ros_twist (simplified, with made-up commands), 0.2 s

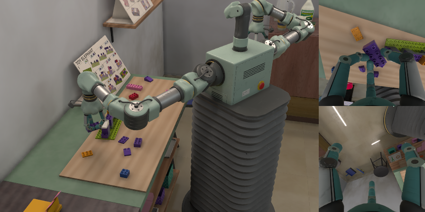R 261 -428 239, 0 0 -100, 37 93 0, 142, tips 0 -82 147, 71 41 147, -71 41 147. L 301 630 128, 4 0 -100, 99 -16 4, 23, tips 0 31 146, 9 -11 142, -9 -11 142. Base. Camera -963 1225 1056, 68 -52 -52, -62 -78 -3

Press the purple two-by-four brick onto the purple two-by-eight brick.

right_twist: {linear: {x: 0.000, y: 0.000, z: 0.000}, angular: {x: 0.00, y: 0.00, z: 0.00}}
right_gripper: {position: 0.142}
right_thumb: {thumb_x: 0.000, thumb_y: 0.000, thumb_z: 0.000}
right_index: {index_x: 0.000, index_y: 0.000, index_z: 0.000}
right_middle: {middle_x: 0.000, middle_y: 0.000, middle_z: 0.000}
left_twist: {linear: {x: 0.113, y: -0.179, z: 0.039}, angular: {x: 0.00, y: -0.05, z: 1.19}}
left_gripper: {position: 0.008}
left_thumb: {thumb_x: 0.000, thumb_y: 0.000, thumb_z: 0.000}
left_index: {index_x: 0.000, index_y: 0.000, index_z: 0.000}
left_middle: {middle_x: 0.000, middle_y: 0.000, middle_z: 0.000}
cmd_vel: {linear: {x: 0.000, y: 0.000}, angular: {z: 0.00}}
